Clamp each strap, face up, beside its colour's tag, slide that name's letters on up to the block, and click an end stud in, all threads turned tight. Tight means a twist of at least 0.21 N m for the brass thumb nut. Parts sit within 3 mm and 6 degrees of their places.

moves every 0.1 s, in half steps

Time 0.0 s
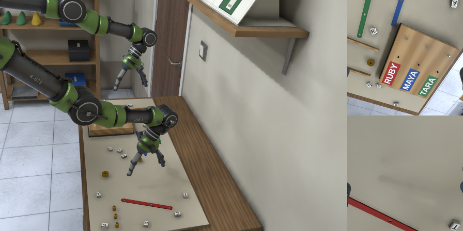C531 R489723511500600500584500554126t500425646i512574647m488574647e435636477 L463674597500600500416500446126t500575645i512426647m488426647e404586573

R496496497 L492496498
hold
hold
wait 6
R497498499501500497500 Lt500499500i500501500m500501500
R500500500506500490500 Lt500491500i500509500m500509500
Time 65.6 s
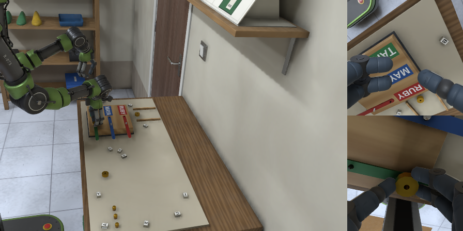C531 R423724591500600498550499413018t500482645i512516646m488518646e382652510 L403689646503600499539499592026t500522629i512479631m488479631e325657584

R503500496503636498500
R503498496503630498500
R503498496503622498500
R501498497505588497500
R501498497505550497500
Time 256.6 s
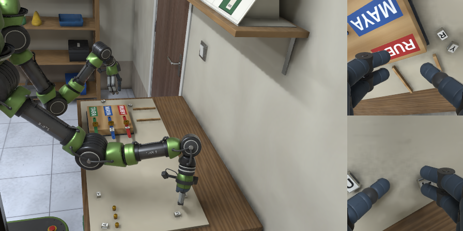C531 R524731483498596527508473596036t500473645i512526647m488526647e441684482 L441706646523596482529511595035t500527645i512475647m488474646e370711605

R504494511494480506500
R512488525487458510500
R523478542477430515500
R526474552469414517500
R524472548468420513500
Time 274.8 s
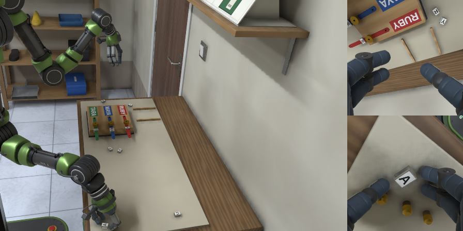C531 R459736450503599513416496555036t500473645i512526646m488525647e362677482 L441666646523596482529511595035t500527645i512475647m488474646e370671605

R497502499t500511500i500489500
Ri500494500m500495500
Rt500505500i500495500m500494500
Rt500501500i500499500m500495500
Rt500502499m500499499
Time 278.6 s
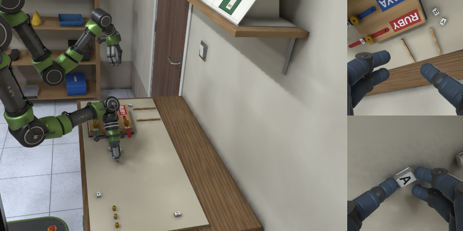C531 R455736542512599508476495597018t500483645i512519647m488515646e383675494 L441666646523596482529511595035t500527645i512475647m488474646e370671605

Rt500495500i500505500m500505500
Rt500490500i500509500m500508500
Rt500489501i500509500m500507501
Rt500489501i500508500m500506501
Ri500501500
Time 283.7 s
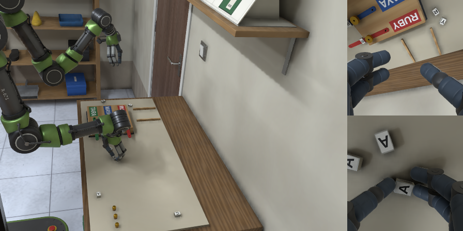C531 R454736544517597515585493449018t500480645i512514646m488516646e383676487 L441667646523596482529511595035t500527645i512475647m488474646e370671605

Rt500509497i500492498m500493498
R498492497503496496500m500493498
R496474497505488493500
R493462499512466480500t500504499i500499500
R487460501518434463500t500501500i500502501m500494498
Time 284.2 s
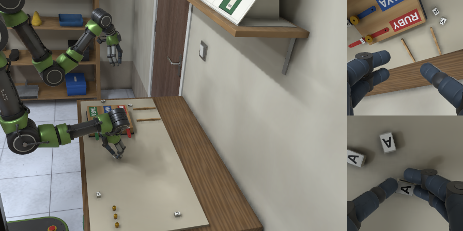C531 R454732544522595520590488458012t500483645i512507645m488516647e382677486 L441666646523596482529511595035t500527645i512475647m488474646e370671605

R482466501519408448500i500503501m500495498
R479472503515392441500t500501500
R480476504504386441500m500495498
R480478509490382446500t500503499m500494498
R481480511477382451500t500505498i500499499
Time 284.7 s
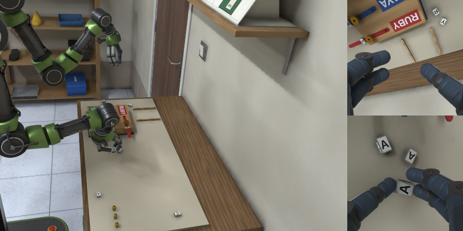C531 R451726546530583547582452531014t500481645i512510646m488516646e373677482 L441666646523596482529511595035t500527645i512475647m488474646e370671605

R482480512467382457500i500498499m500493498
R480480513460382461500t500506498
R477482513456382463500t500506498i500498499m500491497
R476486514455382465500
R474488515454382471500
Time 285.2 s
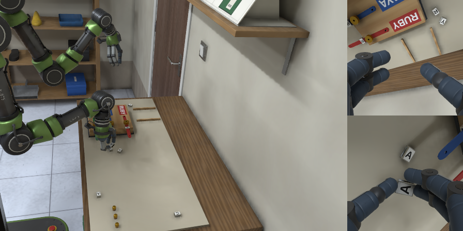C531 R446723549514590542511457589012t500483645i512507644m488516647e375677485 L441666646523596482529511595035t500527645i512475647m488474646e370671605

R475492516450382480500i500499500
R476494518446384493500
R477498517442386507500
R478498519442388519500
R478500519446386523500
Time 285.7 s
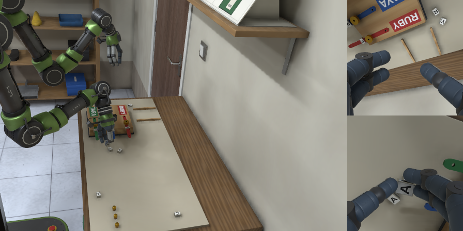C531 R441723552491599505435490576012t500483645i512507644m488516647e380676494 L441667646523596482529511595035t500527645i512475647m488474646e370671605

R476500518456382520500
R472504516471376514500
R470506512485372506500
R469508510495370503500
R471510509500370500500
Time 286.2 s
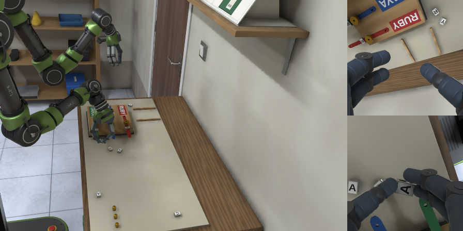C531 R435724555493597478400492495012t500483645i512507644m488516647e378676494 L441666646523596482529511595035t500527645i512475647m488474646e370671605

R475510509502384499500
R482508508502406499500
R487506505502438499500
R492504502502466499500t500504499i500501500
Rt500502500i500503501m500493497
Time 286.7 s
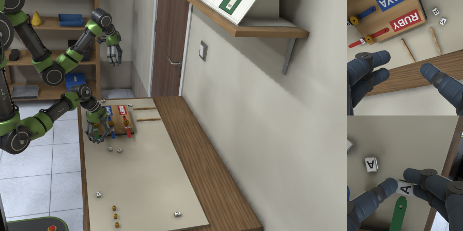C531 R433726557506597478418493444012t500482645i512507644m488516647e372677485 L441666646523596482529511595035t500527645i512475647m488474646e370671605

Rt500501500m500494498
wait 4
R498500497
hold
hold
R497500502500496500500
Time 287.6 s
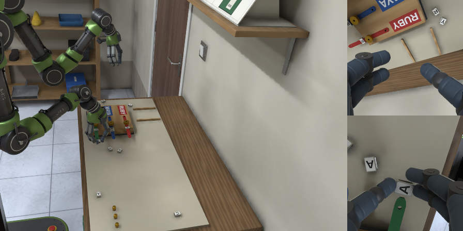C531 R432726557506597479418493443014t500481645i512509645m488515646e372677484 L441666646523596482529511595035t500527645i512475647m488474646e370671605

R493502508498494501500
R492504514498494501500
R490504519500496500500
R490504524
R490502528
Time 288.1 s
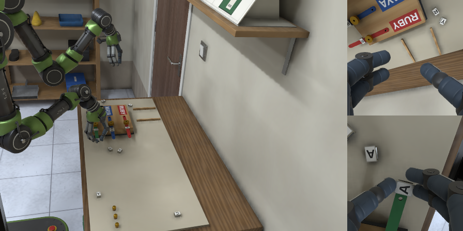C531 R431727560507597478420492441014t500481645i512509645m488515646e372677486 L441666646523596482529511595035t500527645i512475647m488474646e370671605

R489500534
R487500539
R486500544
R486500544
R487500546t500503499i500495498
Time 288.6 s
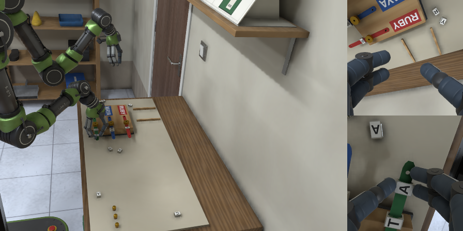C531 R428727569507597478420492441017t500481645i512515647m488515646e375677492 L441666646523596482529511595035t500527645i512475647m488474646e370671605

R487500546t500504499i500491497
R489500538t500505499i500489496
R491498525t500506498i500488495m500494498
R496500514t500507498i500487495
Rm500493498
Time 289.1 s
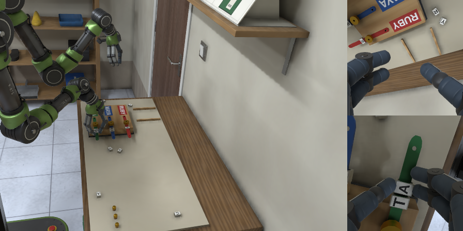C531 R427727575507597478420492441017t500481645i512515647m488515646e376676497 L441667646523596482529511595035t500527645i512475647m488474646e370671605

hold
Rm500494498
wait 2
Rt500504499i500493498m500497499
R500498500t500499500i500499500m500499500
Rt500498500i500502500m500501500
Rt500497500i500503500m500503500
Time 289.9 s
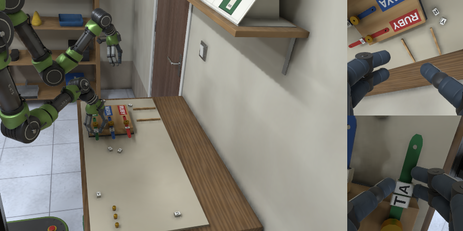C531 R427727576507597478420492441019t500480646i512516647m488516646e376676498 L441666646523596482529511595035t500527645i512475647m488474646e370671605

Rt500496500i500504500m500504500
Rt500493500i500510500m500509500
Rt500496500i500508500
hold
Ri500502499
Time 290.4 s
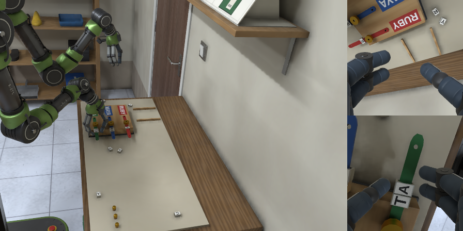C531 R427727576507597478420493441034t500474646i512525647m488524646e376676497 L441666646523596482529511595035t500527645i512475647m488474646e370671605

hold
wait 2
R500488496500504500500
R503470494500508500500
R514456481500530500500
R533456461500564500500
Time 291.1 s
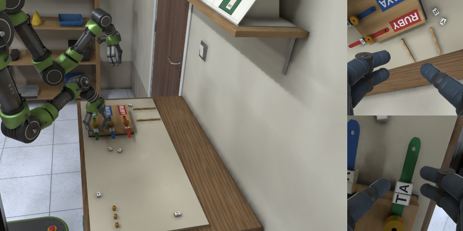C531 R428723575506597478417493445035t500474646i512525646m488525646e377675498 L441666646523596482529511595035t500527645i512475647m488474646e370671605

R549468441502598499500
R561482429502618499500
R566490422502626499500
R570494420502628499500
R569498418507626496500
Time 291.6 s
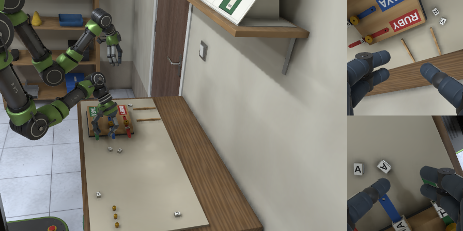C531 R440719561488598483403492523035t500474646i512525646m488525646e383674502 L441667646523596482529511595035t500527645i512475647m488474646e370671605

R566498417515624490500
R562498418528618480500
R556498421539614471500
R554500420546612468500
R555500421550612470500
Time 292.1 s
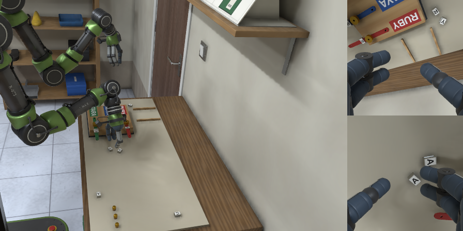C531 R452719547495599509447490584035t500474646i512525646m488525646e384675494 L441667646523596482529511595035t500527645i512475647m488474646e370671605

R558500420550614479500
R561500420551616488500
R564500418549618498500
R564500418547618506500
R566500417546618513500
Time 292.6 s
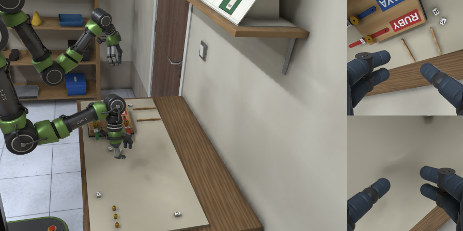C531 R467719529530589536531456584035t500474646i512525646m488525646e380677485 L441666646523596482529511595035t500527645i512475647m488474646e370671605

R564500418545618516500
R566498417546618518500
R564498418548616517500
R567498419547616519500
R565500420544616526500
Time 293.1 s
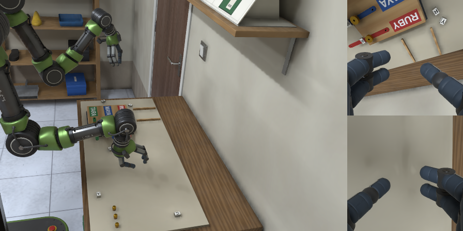C531 R482719512549581531583445512035t500474646i512525646m488525646e385676482 L441666646523596482529511595035t500527645i512475647m488474646e370671605

R567498424539616533500
R565498427532616542500
R564496430525614550500
R562496431518610561500
R561496432513610561500
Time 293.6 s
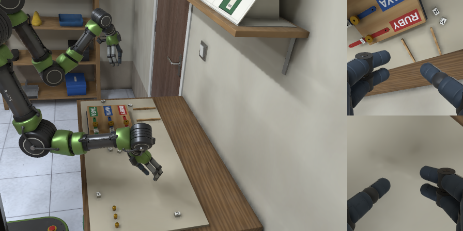C531 R496719496540591510570477433035t500474646i512525646m488525646e400672479 L441666646523596482529511595035t500527645i512475647m488474646e370671605

R562496431510612554500
R561498429508618539500
R563498428505622522500
R562504427503626510500
R562510427501628502500
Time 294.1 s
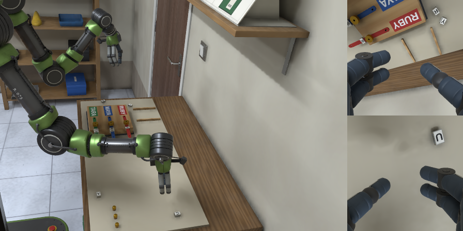C531 R510719481514599495497495400035t500474646i512525646m488525646e415665475 L441666645523596482529511595035t500527645i512475647m488474646e370671605

R560520428500626500500
R559526433499620498500
R550526445499604498500
R537524459499580498500
R522516474500550496500
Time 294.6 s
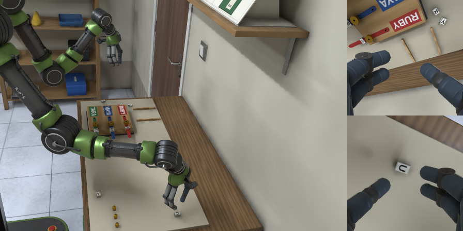C531 R521724467504599488425495434035t500474646i512525646m488525646e420663473 L441666645523596482529511595035t500527645i512475647m488474646e370671605

R508508486498526497500
hold
hold
hold
hold
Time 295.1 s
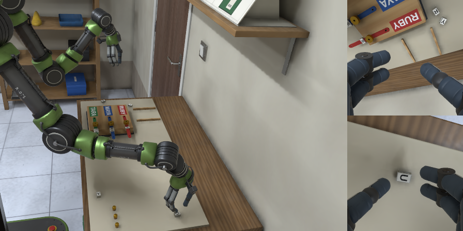C531 R523725466504599486418495444035t500474646i512525646m488525646e420662473 L441666645523596482529511595035t500527645i512475647m488474646e370671605

hold
hold
R497498502
hold
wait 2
R498514501500496500500
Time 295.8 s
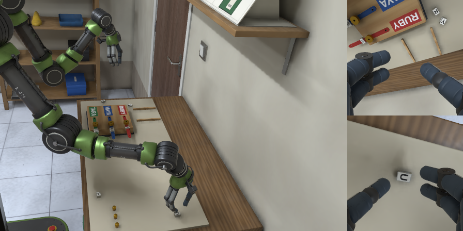C531 R523726466504599486418495443035t500474646i512525646m488525646e420662473 L441666645523596482529511595035t500527645i512475647m488474646e370671605

R499530503500494500500
R499544503500492500500
R499548503500492500500
R498542501
R497532499
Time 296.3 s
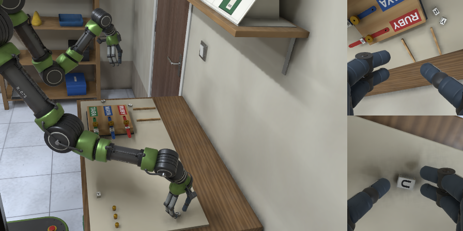C531 R523734466504599486421495439035t500474646i512525646m488525646e422661473 L441666645523596482529511595035t500527645i512475647m488474646e370671605

R497518499
hold
hold
Rt500499500
hold
hold
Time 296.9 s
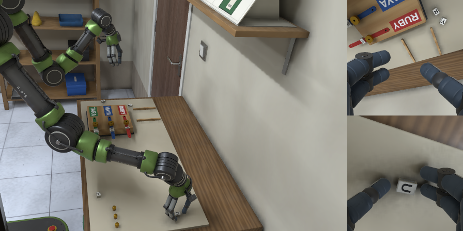C531 R523736466504599487421495439034t500474645i512525646m488525646e422661473 L441666646523596482529511595035t500527645i512475647m488474646e370671605

Rt500508500i500492500m500492500
Rt500501500i500499500m500499500
Rt500505499i500497499m500496499
Rt500509497i500494498m500494498
Rm500493498
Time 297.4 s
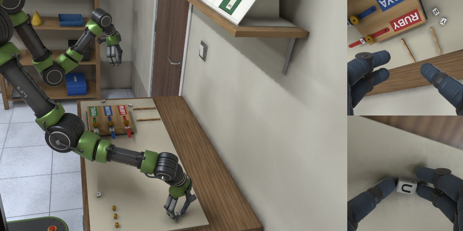C531 R523736466504599487421495439020t500482644i512519645m488519645e422661473 L441666646523596482529511595035t500527645i512475647m488474646e370671605

Rm500495499
Rt500504499i500497500m500496499
Ri500498500m500495499
R497486502500496500500i500498500
R494466506500490500500m500494499
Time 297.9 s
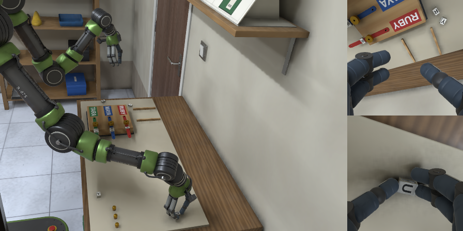C531 R523736466504599487421495438016t500484643i512515645m488518646e422661473 L441666645523596482529511595035t500527645i512475647m488474646e370671605

R485454522500466500500
R470456549500430500500t500504499i500499500
R454468574500398500500m500494498
R445480590500378500500
R442490597502370499500i500499500m500493498
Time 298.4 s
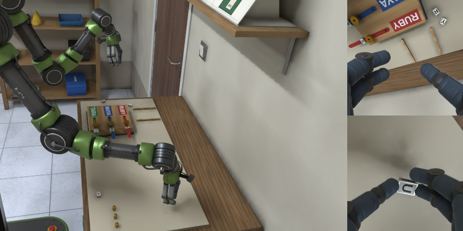C531 R515729479511599490470494405015t500484643i512514645m488518646e418664475 L441666645523596482529511595035t500527645i512475647m488474646e370671605

R442494601503366501500
R440498602501364502500
R442500601501364502500
R441500599499368494500
R441498595498372480500
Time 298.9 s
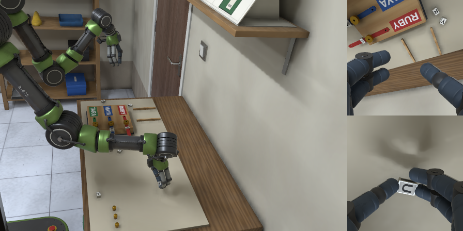C531 R504728500517598504562493422014t500484643i512513644m488518646e419663480 L441666646523596482529511595035t500527645i512475647m488474646e370671605

R440500593498376464500
R440498590496378452500
R439500591492378452500
R440500593486376458500
R442500597478374469500
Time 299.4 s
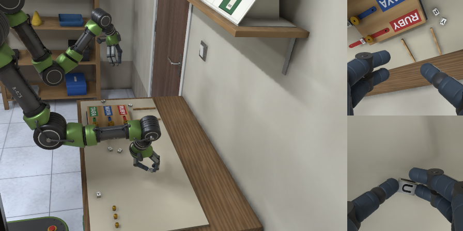C531 R492728520535591523593464501014t500484643i512513644m488518646e406670487 L441666646523596482529511595035t500527645i512475647m488474646e370671605

R444500600471372477500
R443498603467372482500
R442498601464372485500
R443500598464374493500
R446502596463376503500
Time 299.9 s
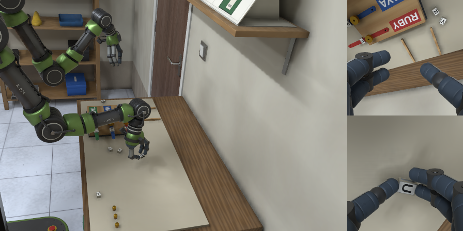C531 R480729542520594527547466581014t500484643i512513644m488518646e401670497 L441666646523596482529511595035t500527645i512475647m488474646e370671605

R454506583461392517500
R469508563462416530500
R479514544467440535500
R484522534474452531500
R487530521482464521500
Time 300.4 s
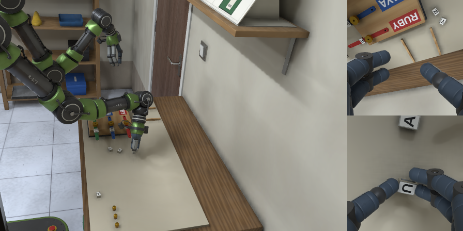C531 R474732554490599507499493600014t500484643i512513644m488518646e411661513 L441667646523596482529511595035t500527645i512475647m488474646e370671605

R491530512491478512500
R492524502
hold
hold
hold
hold
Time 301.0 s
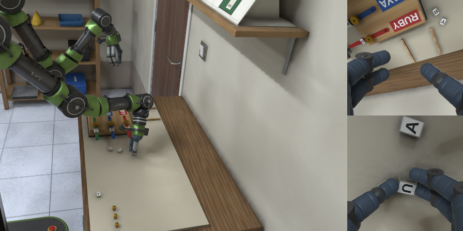C531 R473736555486599503493496600014t500484643i512513644m488518646e415656518 L441666646523596482529511595035t500527645i512475647m488474646e370671605

hold
Rt500503500m500494498
Rt500501500m500498499
R501498497t500499500i500501500m500501500
Rt500498499i500502500m500503500
Rt500497499i500504500m500504500
